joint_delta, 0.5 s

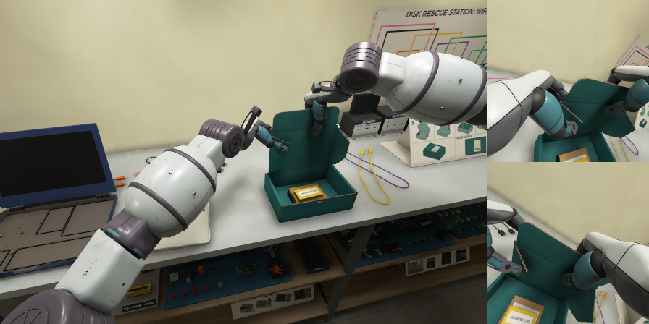R joints 133 29 -79 92 63 -86 61, 864 -26 220, 2 0 -100, 100 0 2, 0, tips 19 47 152, 26 63 153, 7 64 153. L joints 110 50 -65 99 84 -41 66, 864 87 192, 1 -82 -57, -100 -2 0, 43, tips 21 -23 153, 30 -86 154, 6 -86 154. Torso joints 285. Base. Camera 249 325 586, 80 -16 -58, -21 -98 -2

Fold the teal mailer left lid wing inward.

R488500492500495507502500t506530487i503482492m500490496 L499501502497506498494492t500499500i500508500m500508500 B500500500
